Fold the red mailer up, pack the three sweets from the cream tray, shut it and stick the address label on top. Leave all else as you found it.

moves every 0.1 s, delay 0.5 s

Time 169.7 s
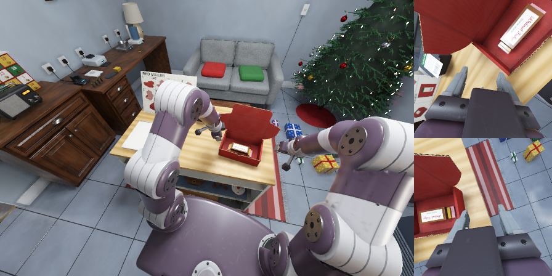C551 R596646355521583552593499464067e568543286 L513648385521587545518542411068e482546318 E521552

R496497511512484501500 L502496506498496481500
R496497511513484501503 L503497505497496480500
R496497511513484500500 L503498505497497481500
R497497512514485499500 L504497505497497481500
R497497512514486499500 L504497505497497481500
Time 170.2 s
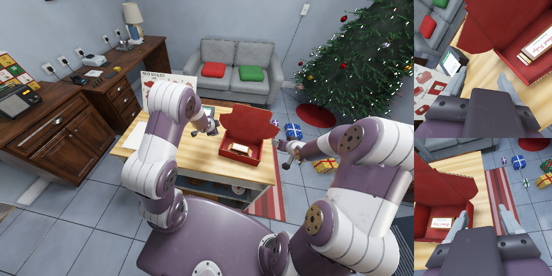C551 R595644363511569572599502483071e572546288 L511645393532573561533552421072e479547319 E521552

R497497511514488499500 L505497506496498481503
R498497506509492500500 L505497506496499481500
L506498506496499481500
R499499499 L506497505495499481500
L506497505495500483500
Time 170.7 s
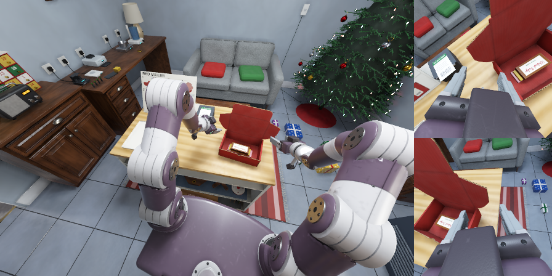C551 R594642371487549586599502514074e583554293 L513644396553560560554530422072e474549327 E521552

L504498503497500489500
hold
hold
hold
hold
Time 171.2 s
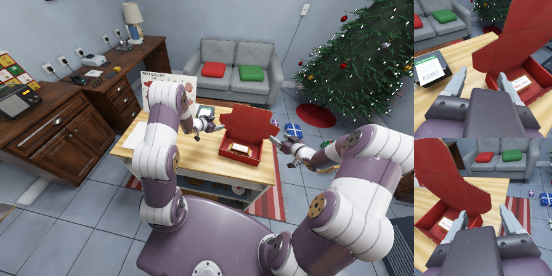C551 R593642372481542589598500521074e586557294 L516643400568546557562505421072e472554334 E521552

hold
hold
hold
R499498500
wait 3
R493507515 L513507510
R488514531500501500496 L525514519500501500495
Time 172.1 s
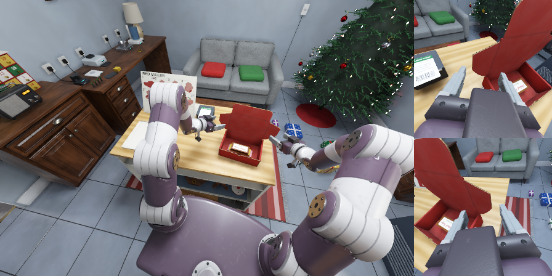C551 R593642372481542589598500521074e586557294 L517643400571543556562500421075e471557336 E521552

R489516532 L526515520
R494511522500501500488 L517510514500499500488
R496503505501504499500 L507503502501496500500
R495501492501508499481 L500501491501492500481
R493500487500512500500 L497500485500488500500
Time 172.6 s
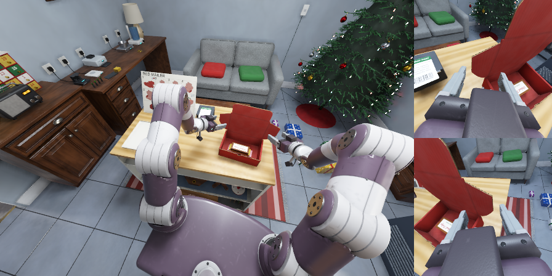C551 R592644377481542589598500521072e586558297 L521645404571543556561500421074e472558338 E521552

R487501488499513500482 L502501482500486500482
R486503489499515500500 L504503482499484500500
R484502490500517500491 L507503481499483501491
R482500492500519499500 L510501482500482501500
R481499495499519499484 L512500484500482501484
